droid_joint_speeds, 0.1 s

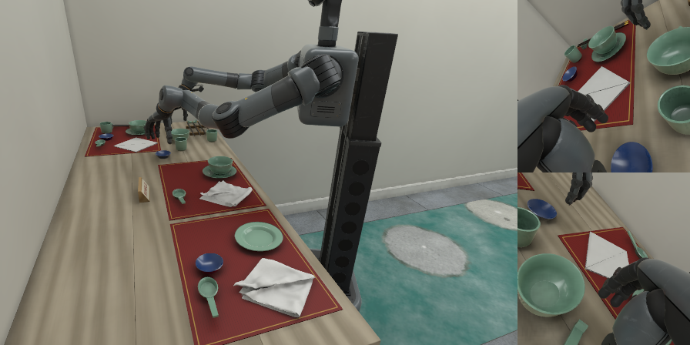R joints 46 44 -23 59 78 -69 -45, 701 -341 868, 0 0 -100, 68 74 0, 71, tips 17 3 124, 28 91 125, 6 91 125, -17 91 121. L joints 58 20 -56 73 44 -57 24, 678 -58 867, -1 0 -100, -81 58 0, 82, tips 17 2 123, 28 -95 125, 6 -96 125, -17 -96 121. Torso joints 639. Base. Camera 202 1189 1319, 5 -91 -42, -100 -7 5

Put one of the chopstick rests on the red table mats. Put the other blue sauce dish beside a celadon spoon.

[0.03, -0.02, -0.01, -0.05, 0.00, -0.01, 0.00, 0.26, 0.000, 0.000, 0.000, 0.000, 0.000, 0.000, 0.000, 0.000, 0.000, 0.000, 0.000, 0.000, 0.00, 0.00, 0.00, 0.00, 0.00, 0.00, 0.00, 0.15, 0.000, 0.000, 0.000, 0.000, 0.000, 0.000, 0.000, 0.000, 0.000, 0.000, 0.000, 0.000, 0.000, 0.000, 0.000, 0.00]
